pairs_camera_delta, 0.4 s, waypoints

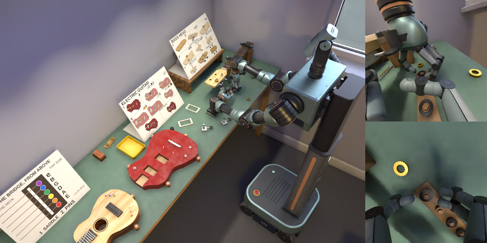R 367 -240 2182, 6 67 74, 39 67 -63, 41, tips 0 -30 130, 12 29 131, -12 28 131. L 348 -226 2108, 60 -48 64, 74 63 -23, 55, tips 0 -28 107, 12 -100 131, -12 -100 131. Base. Camera 1497, -6 -67 -74

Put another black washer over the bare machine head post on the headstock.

R: position x=+0 y=+1 z=+1 rotation rx=+0.1 ry=+0.0 rz=+0.0 grip=-9 thumb thumb_x=+0 thumb_y=+5 thumb_z=+0 index index_x=+0 index_y=-5 index_z=+0 middle middle_x=+0 middle_y=-5 middle_z=+0 | L: position x=-1 y=-1 z=-1 rotation rx=+0.2 ry=-0.4 rz=+0.4 grip=+1 thumb thumb_x=+0 thumb_y=+0 thumb_z=-1 index index_x=+0 index_y=-5 index_z=-5 middle middle_x=+0 middle_y=+0 middle_z=+0 | base forward=+0 left=+1 turn_left=+0.0
